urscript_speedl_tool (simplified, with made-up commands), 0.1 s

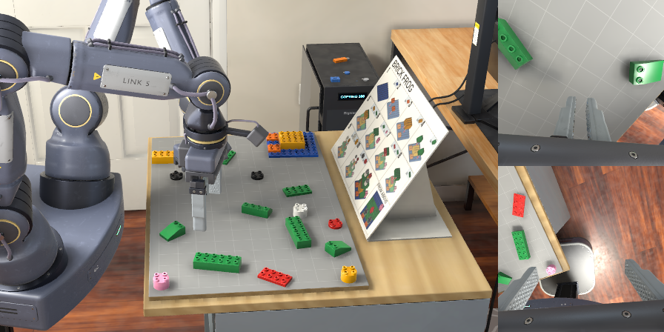R -64 743 1193, 0 100 0, -17 0 -99, 110. L -99 955 1595, 0 100 1, -85 1 -53, 13. Base. Camera 1031, 0 49 87, 100 -1 0

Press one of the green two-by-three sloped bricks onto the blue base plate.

right: speedl(in_tool([0.000, 0.000, 0.000, 0.00, 0.00, 0.00]), a=5)
right: rq_move(0)
left: speedl(in_tool([0.087, 0.208, 0.009, 0.00, 0.00, -0.39]), a=5)
left: rq_move(225)
set_base([0.000, 0.000, 0.00])
